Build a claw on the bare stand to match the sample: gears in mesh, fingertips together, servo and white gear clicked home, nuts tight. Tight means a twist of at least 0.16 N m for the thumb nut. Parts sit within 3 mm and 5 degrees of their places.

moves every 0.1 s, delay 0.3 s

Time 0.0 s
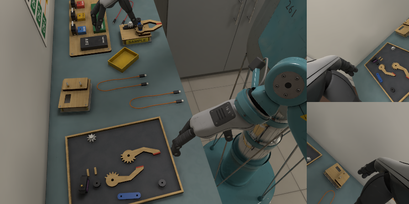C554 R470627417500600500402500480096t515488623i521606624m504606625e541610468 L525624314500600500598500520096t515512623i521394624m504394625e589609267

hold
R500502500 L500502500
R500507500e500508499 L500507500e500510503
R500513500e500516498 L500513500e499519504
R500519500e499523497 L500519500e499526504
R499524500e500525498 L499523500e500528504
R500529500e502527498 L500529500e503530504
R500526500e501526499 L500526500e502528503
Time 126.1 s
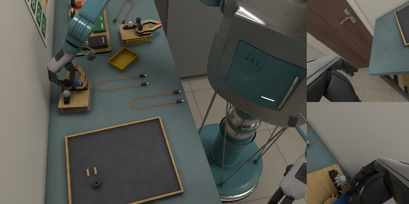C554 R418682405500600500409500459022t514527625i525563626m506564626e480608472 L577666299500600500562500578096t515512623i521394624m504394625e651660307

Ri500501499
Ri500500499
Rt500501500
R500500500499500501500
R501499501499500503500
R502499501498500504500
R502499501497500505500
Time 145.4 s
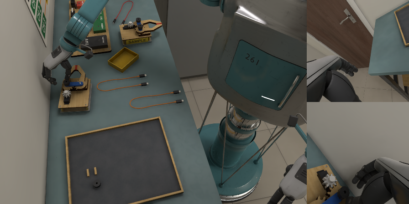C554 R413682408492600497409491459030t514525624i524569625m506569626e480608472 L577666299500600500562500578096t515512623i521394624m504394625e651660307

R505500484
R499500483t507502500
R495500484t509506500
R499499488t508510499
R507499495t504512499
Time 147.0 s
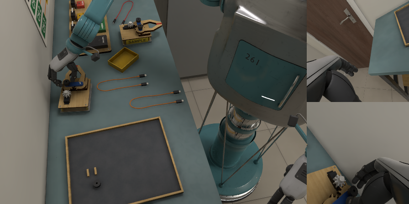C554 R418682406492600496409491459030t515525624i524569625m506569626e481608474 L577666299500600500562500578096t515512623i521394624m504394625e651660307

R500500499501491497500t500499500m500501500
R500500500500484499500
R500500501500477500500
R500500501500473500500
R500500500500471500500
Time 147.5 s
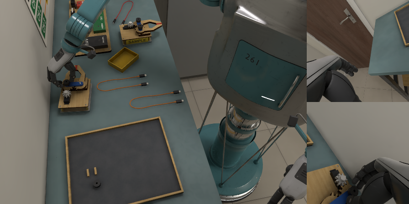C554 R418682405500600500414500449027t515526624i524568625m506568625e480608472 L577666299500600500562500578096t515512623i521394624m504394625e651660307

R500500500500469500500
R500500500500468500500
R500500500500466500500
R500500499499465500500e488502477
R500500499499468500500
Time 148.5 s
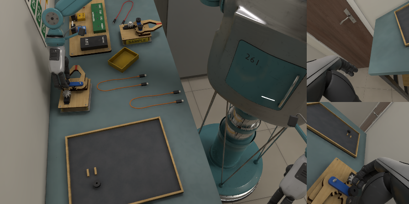C554 R418682405500600500501500400028t515525624i524568625m506568625e474610459 L577666299500600500562500578096t515512623i521394624m504394625e651660307

hold
Rt500504500i500496500m500496500
R499500500
R499500501500500501500t500504500i500496500m500496500
R500501500t500503500i500496500m500496500
Rt500499500i500496500m500496500
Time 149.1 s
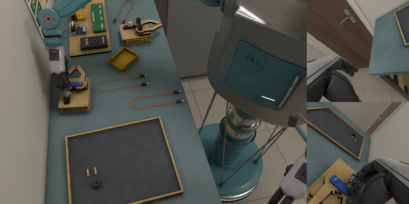C554 R418682406500600500503500400023t515528624i524565625m506566625e474610458 L577666299500600500562500578096t515512623i521394624m504394625e651660307

R500500500500501500500t500498500i500495500m500496500
R500500500500503500500t500501500i500499500m501500500
R500500501500507500500t501511497i499496498m500496498
R500501501500516500500t502522493i498491496m499491495
R499501501500524500500t503527490i498487495m499487494
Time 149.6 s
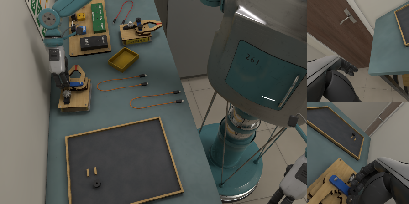C554 R418682405500600500501500400019t515528624i524561626m506561625e474610459 L577666299500600500562500578096t515512623i521394624m504394625e651660307

R500500500500529500500t502519494i498490497m500491496
R500500500500531500500t502516495i498491497m500493497
R500500500500531500500t502519493i497489496m500492496
R500500500500531500500t503522492i498488496m499490496
R500500500500531500500t503525490i498487495m499489495
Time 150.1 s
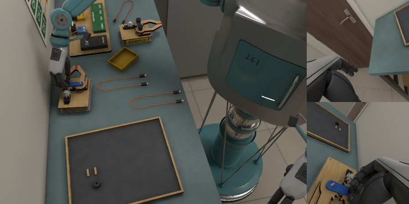C554 R418682406500600501460501408014t515531624i524561625m506560624e478608469 L577666299500600500562500578096t515512623i521394624m504394625e651660307

R500500500500531500500
R500500499500531500500i497487495
R499500499500534500500
R499500500500539501500
R499500500500544501500
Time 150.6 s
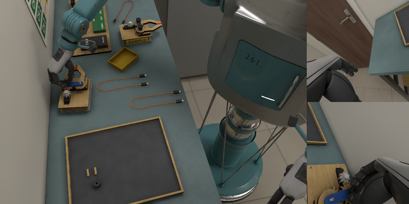C554 R418682406500600501418501443013t514532623i525561625m505560624e480608472 L577666299500600500562500578096t515512623i521394624m504394625e651660307

R499500500500549501500e485499472
R498500500500553500500
R498499500500555500500
R499499500501552500500
R499499500501542500500
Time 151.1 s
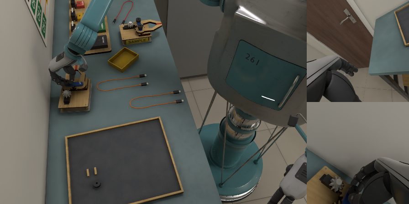C554 R418682406501600500402500519013t514532623i524560625m505560624e475607462 L578666299500600500562500578096t515512623i521394624m504394625e651660307

R499499500501530500500
R499499501500516500500
Rt508525491
hold
hold
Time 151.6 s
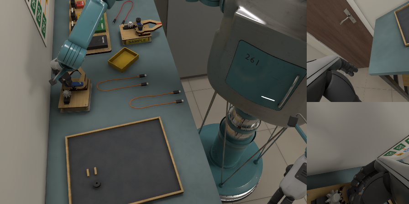C554 R418682405500600500433500574013t511532623i524560624m505560624e470609446 L577666299500600500562500578096t515512623i521394624m504394625e651660307

R499499501501499500500t505516495i498493497m500493497
R499499502501498500500t500503500i500499500m500499500
R500499502500495499500t500499500i500501500m500501500
R500499501500491499500i500502500m500502500
R500500501500483500500t500499499i500502500m500502500e503496515
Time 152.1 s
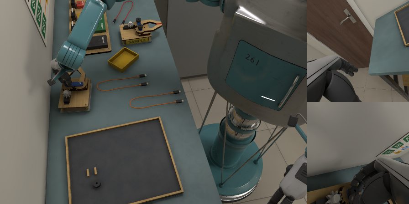C554 R418682406500600501432499573015t512530624i524560625m505561625e470609446 L577666299500600500562500578096t515512623i521394624m504394625e651660307

R500500501500475500500t500499499i500502500m500503500
R500500501500463500500t501496500i500505500m500505500
R500501501500453499500t502496500m501505500
R500500501500448499500t503497501i500504501
R501500500499449500500t502499501
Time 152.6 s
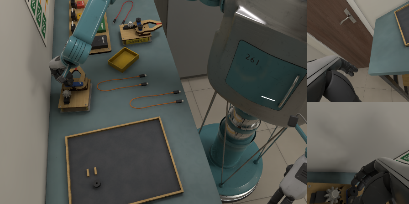C554 R418682406500600501410500543023t512527624i524564625m505565625e473608456 L577666299500600500562500578096t515512623i521394624m504394625e651660307

R500500500499457501500
R500500500499468500500t500501500
R499499500500482500500
hold
R500500500
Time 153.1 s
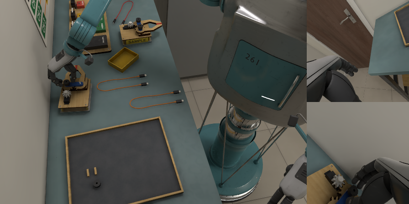C554 R418682406500600501406500465029t515524625i524568626m506568625e479608471 L578666299500600500562500578096t515512623i521394624m504394625e651660307

hold
hold
R500501500499500499500t500505500i500494500m500496501
hold
Rt500505500i499493500m500495500
R501500500t500505500i499493500m500494500
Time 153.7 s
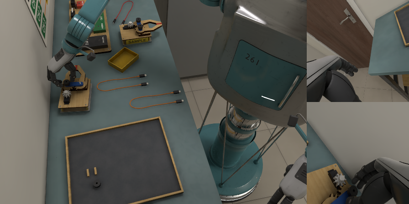C554 R418682406500600500408500460026t515526624i524567626m506567625e480608471 L577666299500600500562500578096t515512623i521394624m504394625e651660307

Rt500499500i500498500m501494500
R500501500i500499499m500495500
R500501500499503500500t501511497i499491497m500496497
R501501500499506500500t503523493i498487496m499492495
R501500500500513500500t504531488i497484494m499488493
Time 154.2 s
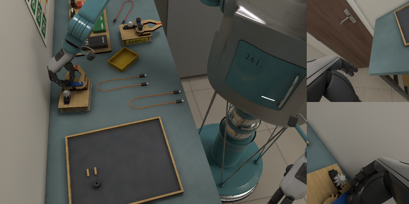C554 R418682406500600500408500460018t515528625i524562626m507561626e480608472 L577666299500600500562500578096t515512623i521394624m504394625e651660307

R501500500500519500500t504526490i497486495m499489495
R500500499500521500500t504520494i497488496m500492497
R500500500500520500500
R500500500500513500500t507522492i497487495m500490495
Rt508525490i496486494m500488494
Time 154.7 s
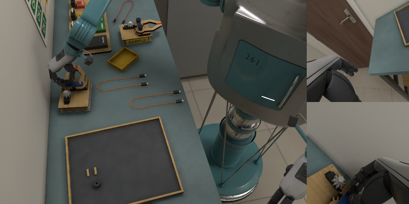C554 R418682406500600499401500484013t512532624i525560626m505560625e478608469 L577666299500600500562500578096t515512623i521394624m504394625e651660307

Rt509528489i496484494m500487494
hold
Rt510528489
R500500500500504500500
R500500500500510500500e495497492
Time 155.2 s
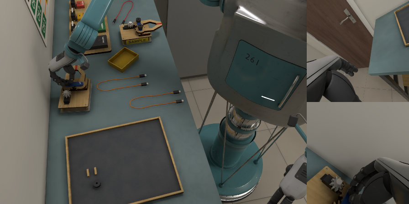C554 R418682406500600499400500495013t511532624i525560626m507560625e478608467 L577666299500600500562500578096t515512623i521394624m504394625e651660307

R500500500501515500500
R500500500501519499500
R500500500500520499500
R500500500500518500500t511528488i496483493
R500500500500512500500
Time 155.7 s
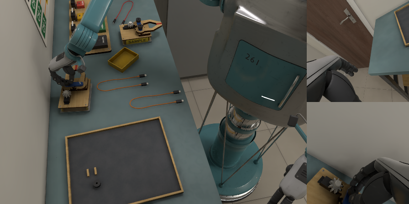C554 R418682406500600500401500514013t511532624i525560626m507560625e476607463 L577666299500600500562500578096t515512623i521394624m504394625e651660307

R500500500500506500500
Rt513528488m498487494
R500500499
hold
Rt514528488i495483493
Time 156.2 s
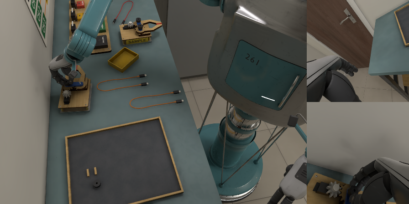C554 R418682406500600499405500532013t511532624i526559626m507560625e474608459 L577666299500600500562500578096t515512623i521394624m504394625e651660307

hold
R500500500500504500500
R500500500500510500500
R500500499500517500500
R500500499500522500500t514529488i496482493m500489495
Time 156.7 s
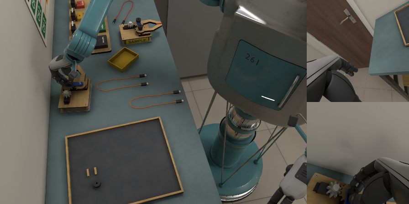C554 R418682406500600499406500533013t512532624i525560626m505559625e474608459 L577666299500600500562500578096t515512623i521394624m504394625e651660307

R500500500500522500500
R500500500501520500500
R500500500501514499500
R500500500500507499500
hold
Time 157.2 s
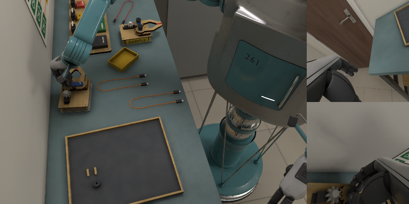C554 R418682406499600499422500562013t516532624i525559626m506560625e471608451 L577666299500600500562500578096t515512623i521394624m504394625e651660307

hold
R500500501500496500500t505515495i498491497m500493497
R500500501500492500500t500501500i500499500m500499500
R500500501500494500500t500499500i500501500m500501500
Rt500499500i499502500m500502500
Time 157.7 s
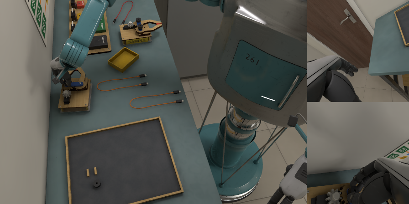C554 R418682405500600499424500565013t516532624i525559626m506561625e471609450 L577666299500600500562500578096t515512623i521394624m504394625e651660307

R500498500t501499500i499502500m500502500
R500495500500500500500t501498500i500502500m500503500
R500489500t500494500i500508499m500506500
R500486500t499495500i499507499
R500490500t499498500i499504500
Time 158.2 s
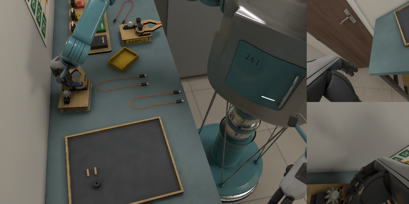C554 R418681406500600499420500561020t516528625i525562626m506564626e471608451 L577666299500600500562500578096t515512623i521394624m504394625e651660307

R500496499
R500499499t500501500
Rm501500500
hold
R500494500t500498500i500502500m500502500
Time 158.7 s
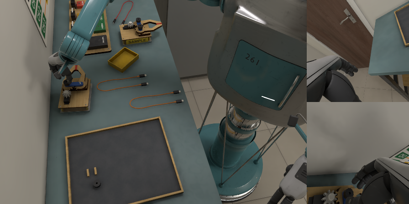C554 R418677406500600499420500561029t515525625i524568626m506569626e472607453 L577666299500600500562500578096t515512623i521394624m504394625e651660307

R501485498500499500500
R505478490500496500500e500491501
R510478476500491500500
R516484460501486500500
R522493446501481500500
R525499439500478500500
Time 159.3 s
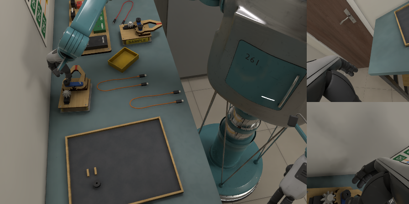C554 R420671403500600499418500557033t515523625i524570626m506570626e472605452 L577666299500600500562500578096t515512623i521394624m504394625e651660307

R526500437500477500500e495497464
R526500437500477500500e497496463
R526499436500478500500e499497460
R527500437499478500500e501499460
R527500437499477499500e503501460
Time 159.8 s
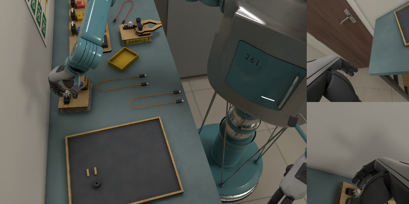C554 R431668374500600500403500524033t515523625i524570626m506571626e469603436 L577666299500600500562500578096t515512623i521394624m504394625e651660307

R526500437500477500500e506501459
R526500436500477500500e509501457
R526505438499478500500e511505459
R524514441499479500500e514510459
R519528452499483500500e515516463
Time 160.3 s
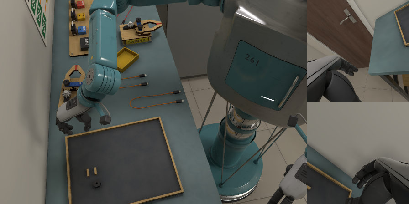C554 R445668340500600501401500484033t515523625i524570626m506571626e471603414 L577665299500600500562500578096t515512623i521394624m504394625e651660307

R512542470499489500500
R505548488499495500500
R501543497499498500500
R499529500
R500513501
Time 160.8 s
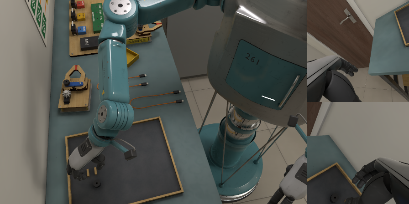C554 R455681316500600501410501456033t515523625i524570626m506571626e478612397 L578666299500600500562500578096t515512623i521394624m504394625e651659307

hold
hold
hold
hold
hold
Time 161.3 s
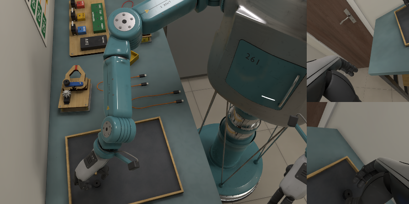C554 R455691316500600500411500455033t515523625i524570626m506571626e479617397 L577666299500600500562500578096t515512623i521394624m504394625e651659307

R499505500
R499509500500500501500
R500510499
R500508499
R500507500
R500507500
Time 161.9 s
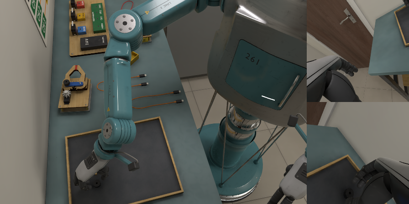C554 R455694316499600500411499455033t515523625i524570626m506571626e480619396 L577666299500600500562500578096t515512623i521394624m504394625e651659307

R500507500
R500506500
R500504500
hold
hold
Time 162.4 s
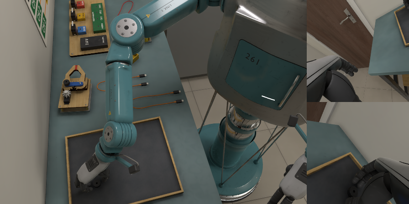C554 R455697316499600500411499455033t515523625i524570626m506571626e481621395 L577666299500600500562500578096t515512623i521394624m504394625e651659307

hold
Rt500506500i500493500m500495500
hold
Rt500506500i500493500m500494500
Rt500505500i500493500m500494500
Rt500505500i500493500m500494500
